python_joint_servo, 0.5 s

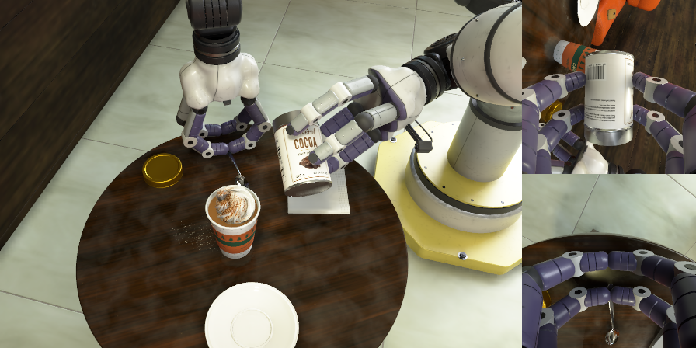R joints 103 42 -102 104 92 -81 -96, 713 -286 478, 0 0 -100, -92 40 0, 0, tips 29 -10 209, 29 9 209, -29 13 210, -29 -10 209. L joints 115 -1 -125 126 17 -103 -26, 710 -50 644, 98 -13 -15, 19 33 93, 68, tips 29 46 234, 29 -47 234, -29 -47 234, -29 47 235. Torso joints 246. Camera 1125 325 1228, -42 -50 -76, -77 64 0
right.servo_j([1.791, 0.741, -1.781, 1.807, 1.601, -1.407, -1.672])
right.gripper.move(0.000)
right.move_thumb(0.029, -0.010, 0.209)
right.move_index(0.029, 0.009, 0.209)
right.move_middle(-0.029, 0.013, 0.210)
right.move_ring(-0.029, -0.010, 0.209)
left.servo_j([2.004, -0.010, -2.189, 2.191, 0.300, -1.805, -0.456])
left.gripper.move(0.068)
left.move_thumb(0.029, 0.046, 0.234)
left.move_index(0.029, -0.047, 0.234)
left.move_middle(-0.029, -0.047, 0.234)
left.move_ring(-0.029, 0.047, 0.235)
torso.move(0.246)

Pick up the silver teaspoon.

right.servo_j([1.813, 0.740, -1.773, 1.804, 1.626, -1.431, -1.677])
right.move_thumb(0.029, -0.007, 0.208)
right.move_index(0.029, 0.003, 0.207)
right.move_middle(-0.029, 0.006, 0.206)
right.move_ring(-0.029, -0.005, 0.207)
left.servo_j([1.998, -0.012, -2.194, 2.187, 0.297, -1.805, -0.454])
left.gripper.move(0.053)
left.move_thumb(0.029, 0.037, 0.232)
left.move_index(0.029, -0.031, 0.231)
left.move_middle(-0.029, -0.032, 0.231)
left.move_ring(-0.029, 0.031, 0.231)
torso.move(0.249)
